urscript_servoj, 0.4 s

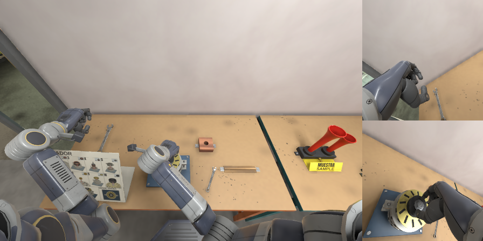R joints -69 23 21 85 -42 -90 62, 417 69 183, 0 1 -100, 94 -34 -1, 17, tips 15 25 124, 15 69 126, 6 44 72, -10 40 66, -22 39 59. L joints 31 17 11 110 35 -78 -35, 494 391 331, 41 0 -91, -91 0 -41, 9, tips 17 -30 106, 18 -64 108, 7 -44 74, -10 -40 66, -21 -39 60. Torso joints 803. Base. Head 0 50. Camera 110 2 810, 64 0 -77, 0 -100 0
servoj([-1.1990, 0.3988, 0.3623, 1.4760, -0.7247, -1.5623, 1.0904]) # right
rq_move(211) # right
set_thumb([0.015, 0.025, 0.124]) # right
set_index([0.015, 0.069, 0.126]) # right
set_middle([0.006, 0.044, 0.072]) # right
set_ring([-0.010, 0.040, 0.066]) # right
set_little([-0.022, 0.039, 0.059]) # right
servoj([0.5472, 0.2994, 0.1968, 1.9150, 0.6108, -1.3586, -0.6178]) # left
rq_move(230) # left
set_thumb([0.017, -0.030, 0.106]) # left
set_index([0.018, -0.064, 0.108]) # left
set_middle([0.007, -0.044, 0.074]) # left
set_ring([-0.010, -0.040, 0.066]) # left
set_little([-0.021, -0.039, 0.060]) # left
set_torso([0.803])
set_base([0.000, 0.000, 0.0000])
set_head([0.0013, 0.8715])

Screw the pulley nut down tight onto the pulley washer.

servoj([-1.1833, 0.3692, 0.3515, 1.5100, -0.6830, -1.5170, 0.9910]) # right
set_middle([0.006, 0.044, 0.074]) # right
set_ring([-0.010, 0.040, 0.065]) # right
set_little([-0.022, 0.040, 0.059]) # right
servoj([0.5468, 0.2992, 0.1965, 1.9158, 0.6102, -1.3586, -0.6172]) # left
set_little([-0.021, -0.040, 0.060]) # left
set_base([0.000, 0.000, 0.0003])
